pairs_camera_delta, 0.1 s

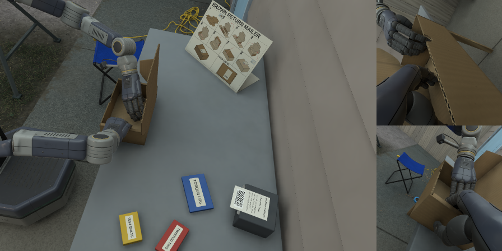R -256 40 966, -11 40 91, 14 -90 41, 4, tips 16 48 120, 21 67 124, 4 68 123, -12 68 121, -27 71 109. L -197 -66 1086, 31 65 69, 10 -75 66, 89, tips 8 5 124, 17 -100 124, 4 -98 125, -12 -98 122, -28 -99 105. Base. Camera 1663, 15 -61 -77

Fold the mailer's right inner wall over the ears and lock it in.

R: position x=+1 y=+0 z=+1 rotation rx=+0.1 ry=+0.1 rz=+0.3 grip=-4 thumb thumb_x=+2 thumb_y=+18 thumb_z=-9 index index_x=+0 index_y=-12 index_z=-3 middle middle_x=+0 middle_y=-5 middle_z=-1 ring ring_x=+0 ring_y=-3 ring_z=-1 little little_x=+0 little_y=-3 little_z=+0 | L: position x=-3 y=+7 z=+12 rotation rx=+0.8 ry=-0.5 rz=+1.0 grip=-2 thumb thumb_x=+7 thumb_y=+0 thumb_z=+1 index index_x=+5 index_y=+4 index_z=+2 middle middle_x=+0 middle_y=+0 middle_z=+0 ring ring_x=+0 ring_y=+0 ring_z=+0 little little_x=+0 little_y=+1 little_z=+0 | base forward=+0 left=+0 turn_left=+0.0
